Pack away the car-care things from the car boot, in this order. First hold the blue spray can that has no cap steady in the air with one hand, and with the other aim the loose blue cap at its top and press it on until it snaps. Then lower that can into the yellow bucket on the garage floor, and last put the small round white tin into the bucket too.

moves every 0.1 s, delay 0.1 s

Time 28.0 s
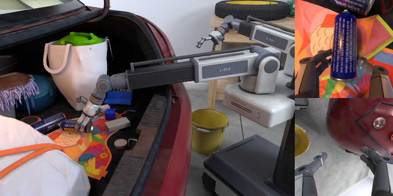C526 R588607644431566472437425479083t500449646i512550647m488550647e644569640 L424655497452588496524517596045t500532645i512468646m488472646e478599502

R501500494493503510500 L518465501501502501500
R501500493490504513500 L527458501501504501500
R500500492489504515500 L534455501502506501500
R500500491488504515500 L539455501503507502500
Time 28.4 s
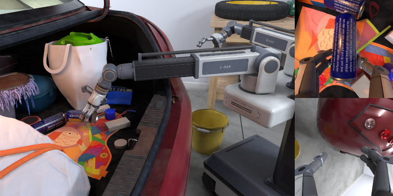C526 R588607642420552469448415491083t500449646i512550647m488550647e649576639 L432641497452588500528516595045t500532645i512468646m488472646e485589501

R500500491488505515500 L541458501504508502500
R500501491488505515500 L542459500504508502500
R500501491489504515500 L542459498504509502500
R500500492490504514500 L542459497504509503500
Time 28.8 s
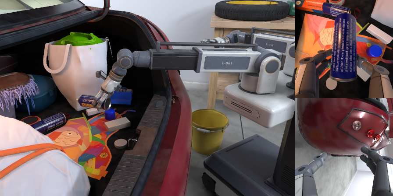C526 R587607638410528467467406509083t500449646i512550647m488550647e654587636 L449624498450586509538512592045t500532645i512468646m488472646e502575497

R500500493491504512500 L542459496504508503500
R501500494493502509500 L542459495504508503500
R501500496496501506500 L543460495505508503500
L543460494505508503500
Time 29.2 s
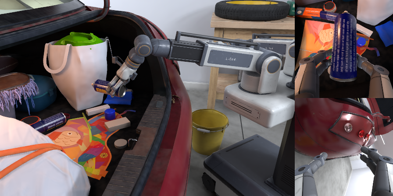C526 R587607635405510469483404522083t500449646i512550647m488550647e657596632 L466608497448583520548510587045t500532645i512468646m488472646e520564492

L542460494506509504500
L542460495506509504500
L542460497506509503500
L542460501505509503500
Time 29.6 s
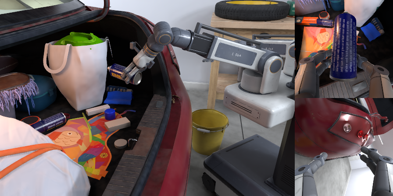C526 R587607635405509469484404522083t500449646i512550647m488550647e657598632 L484592495447578532558506581045t500532645i512468646m488472646e537554485

L541460504505510503500
L540461511505510502500
L538463516504510501500
L535465524503511501500
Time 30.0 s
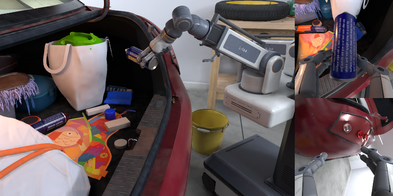C526 R587607635405509469484404522083t500449646i512550647m488550647e657598632 L500576499449574544569503573045t500532645i512468646m488472646e550544481

L533468531502511500500
L530472538501511499500
L528476542500510498500
L525480546499510497500
